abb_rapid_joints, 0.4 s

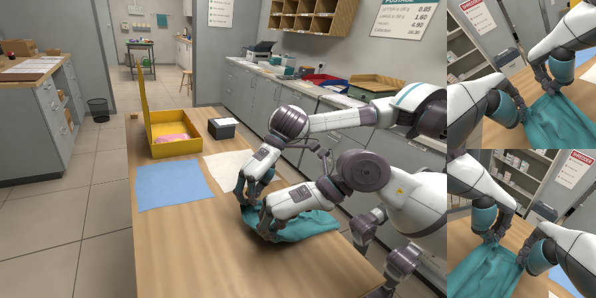R joints 104 30 -51 88 49 -78 35, 930 -86 83, 5 11 -99, 98 18 7, 0, tips 15 61 147, 29 58 151, 5 72 156. L joints 115 28 -69 85 54 -71 47, 932 17 83, 6 -11 -99, -98 16 -7, 0, tips 22 -53 151, 29 -69 154, 6 -63 151. Torso joints 288. Base. Camera 1214 284 525, -36 -78 -52, -92 38 7
T_ROB_R: MoveAbsJ [104.0,29.6,-51.2,87.6,48.9,-78.0,35.4], vmax, fine, tool0;
T_ROB_R: g_MoveTo 0.0;
T_ROB_R: Set_thumb [14.9,61.4,147.5];
T_ROB_R: Set_index [28.6,57.6,150.9];
T_ROB_R: Set_middle [4.9,71.6,155.7];
T_ROB_L: MoveAbsJ [115.3,28.3,-69.4,85.5,54.0,-71.2,47.4], vmax, fine, tool0;
T_ROB_L: g_MoveTo 0.0;
T_ROB_L: Set_thumb [22.2,-52.5,151.1];
T_ROB_L: Set_index [29.4,-68.7,154.3];
T_ROB_L: Set_middle [5.6,-63.5,151.3];
Set_torso [288.2];
Set_base [0.0,0.0,0.0];

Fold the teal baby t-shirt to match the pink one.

T_ROB_R: MoveAbsJ [104.1,29.7,-51.1,87.7,48.8,-78.1,35.4], vmax, fine, tool0;
T_ROB_R: Set_thumb [25.5,82.3,136.6];
T_ROB_R: Set_index [28.8,44.1,143.9];
T_ROB_R: Set_middle [6.9,55.7,147.8];
T_ROB_L: MoveAbsJ [115.3,28.3,-69.4,85.6,53.9,-71.2,47.5], vmax, fine, tool0;
T_ROB_L: Set_thumb [24.4,-69.1,144.3];
T_ROB_L: Set_index [29.0,-53.2,148.1];
T_ROB_L: Set_middle [5.8,-62.2,150.7];
Set_base [-0.1,0.0,0.0];
